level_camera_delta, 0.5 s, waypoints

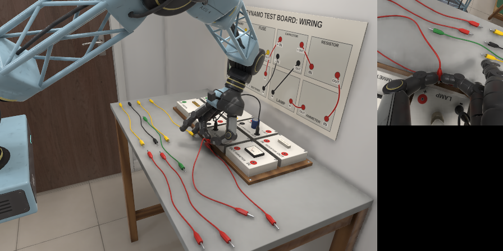R 70 458 789, -39 89 -24, -65 -8 76, 4, tips 0 -16 159, 30 98 175, 0 11 161, -30 95 176. Camera 503, 0 46 89, 100 0 0

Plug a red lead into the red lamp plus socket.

R508493506501500498496t500510493i500500500m500483490r500500500
